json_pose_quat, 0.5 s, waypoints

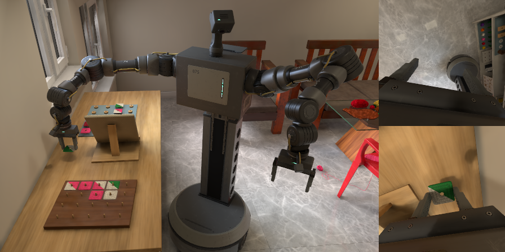R 526 -576 81, 0 0 -100, 43 -90 0, 55. L 447 481 230, 0 0 -100, 0 -100 0, 110. Base. Camera 1340 530 947, -76 -40 -51, -47 88 1
{"right": {"position": [0.526, -0.576, 0.081], "rotation": [0.000, -0.976, -0.219, 0.001], "gripper": 0.055}, "left": {"position": [0.447, 0.481, 0.230], "rotation": [0.000, -1.000, 0.000, 0.000], "gripper": 0.110}, "base": [0.000, 0.000, 0.000]}

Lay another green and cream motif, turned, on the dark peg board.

{"right": {"position": [0.620, -0.438, 0.081], "rotation": [0.000, -0.905, -0.425, 0.000], "gripper": 0.039}, "left": {"position": [0.447, 0.481, 0.229]}}
